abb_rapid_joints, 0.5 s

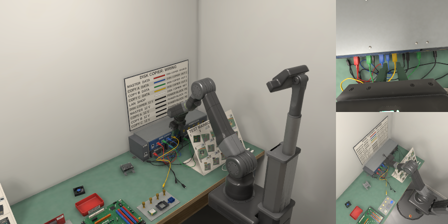R joints 4 48 75 2 37 -5, 687 -103 136, 33 0 -95, 0 -100 0, 25. Torso joints 536. Base. Camera -664 1061 1189, 69 -57 -44, -65 -76 -4
MoveAbsJ [3.9,48.1,75.5,2.1,37.4,-5.4], vmax, fine, tool0;
g_MoveTo 24.8;
Set_torso [535.9];
Set_base [0.0,0.0,0.0];

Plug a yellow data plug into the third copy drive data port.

MoveAbsJ [-8.0,45.4,78.9,-1.6,40.1,4.7], vmax, fine, tool0;
Set_base [0.1,0.0,0.0];
